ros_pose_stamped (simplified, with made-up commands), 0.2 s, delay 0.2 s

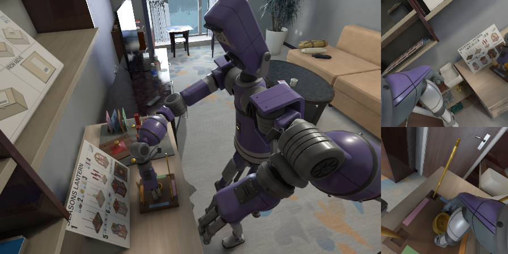R 473 89 53, -11 -21 -97, -3 98 -21, 57, tips 15 11 125, 24 82 126, 6 83 125, -10 40 66. L 300 500 463, 0 0 -100, -100 0 0, 96, tips 15 12 123, 21 -106 124, 4 -106 125, -13 -107 122. Base. Camera 414 689 893, -15 -76 -63, -97 23 -4
right_pose: {position: {x: 0.4732, y: 0.0887, z: 0.0531}, orientation: {x: 0.009, y: -0.993, z: 0.106, w: 0.057}}
right_gripper: {position: 0.0568}
right_thumb: {thumb_x: 0.0146, thumb_y: 0.0107, thumb_z: 0.1246}
right_index: {index_x: 0.0241, index_y: 0.0823, index_z: 0.1257}
right_middle: {middle_x: 0.0059, middle_y: 0.0827, middle_z: 0.1253}
right_ring: {ring_x: -0.0098, ring_y: 0.0399, ring_z: 0.0660}
left_pose: {position: {x: 0.3002, y: 0.5001, z: 0.4626}, orientation: {x: -0.707, y: 0.707, z: 0.000, w: 0.002}}
left_gripper: {position: 0.0960}
left_thumb: {thumb_x: 0.0150, thumb_y: 0.0120, thumb_z: 0.1231}
left_index: {index_x: 0.0211, index_y: -0.1057, index_z: 0.1242}
left_middle: {middle_x: 0.0040, middle_y: -0.1062, middle_z: 0.1253}
left_ring: {ring_x: -0.0125, ring_y: -0.1069, ring_z: 0.1215}
base: {forward: 0.0000, left: 0.0000, turn_left: 0.000}

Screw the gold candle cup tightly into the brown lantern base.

right_pose: {position: {x: 0.4735, y: 0.0877, z: 0.0521}, orientation: {x: 0.009, y: -0.993, z: 0.106, w: 0.057}}
right_gripper: {position: 0.0545}
right_thumb: {thumb_x: 0.0146, thumb_y: 0.0127, thumb_z: 0.1246}
right_index: {index_x: 0.0241, index_y: 0.0803, index_z: 0.1257}
right_middle: {middle_x: 0.0066, middle_y: 0.0806, middle_z: 0.1252}
right_ring: {ring_x: -0.0098, ring_y: 0.0399, ring_z: 0.0662}
left_pose: {position: {x: 0.3003, y: 0.5000, z: 0.4626}, orientation: {x: -0.707, y: 0.707, z: 0.000, w: 0.002}}
